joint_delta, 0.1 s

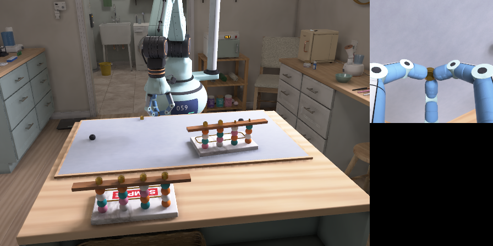R joints 25 31 99 2 46 -31, 465 -217 89, 0 -1 -100, 100 8 0, 10, tips 0 -15 132, 10 6 132, -11 6 132. Torso joints 317. Base. Camera 1562 -448 516, -88 27 -38, 30 95 -1

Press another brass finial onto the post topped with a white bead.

R449512455499529563490t500510494i488493491m512491490 B500500500
